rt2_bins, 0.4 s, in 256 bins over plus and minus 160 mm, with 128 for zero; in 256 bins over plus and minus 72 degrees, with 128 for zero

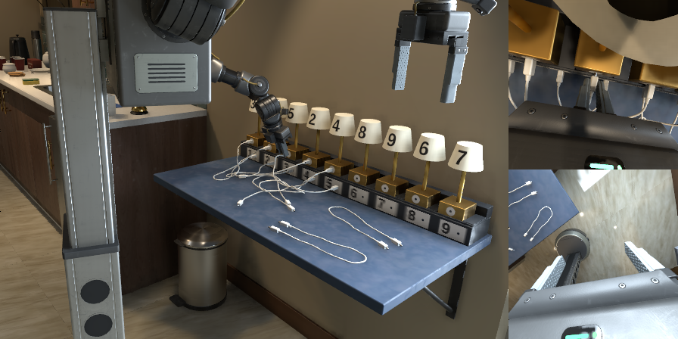R 416 -435 492, 0 0 -100, 0 -100 0, 110. L 600 479 94, 42 15 -89, 33 -94 0, 12. Base. Camera -111 -1039 604, 34 88 -33, 94 -35 3

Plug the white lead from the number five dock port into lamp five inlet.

0 128 128 128 128 128 128 0 134 130 127 128 128 128 255 128 128 128
